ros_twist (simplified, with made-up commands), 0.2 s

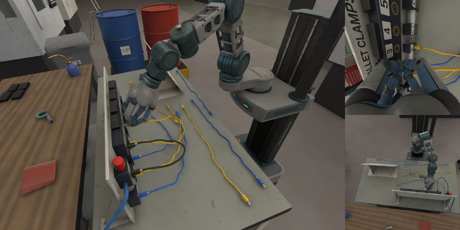R 733 156 223, 57 0 -82, -59 70 -40, 2, tips 0 -7 158, 14 0 160, 0 14 160, -9 0 158. Base. Camera 693 653 632, -18 -74 -65, -96 28 -6

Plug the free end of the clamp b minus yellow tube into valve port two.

twist: {linear: {x: -0.025, y: 0.000, z: 0.001}, angular: {x: 0.00, y: 0.00, z: 0.00}}
gripper: {position: 0.000}
thumb: {thumb_x: 0.000, thumb_y: 0.000, thumb_z: 0.000}
index: {index_x: 0.000, index_y: 0.000, index_z: 0.000}
middle: {middle_x: 0.000, middle_y: 0.000, middle_z: 0.000}
ring: {ring_x: 0.000, ring_y: 0.000, ring_z: 0.000}
cmd_vel: {linear: {x: 0.000, y: 0.000}, angular: {z: 0.00}}
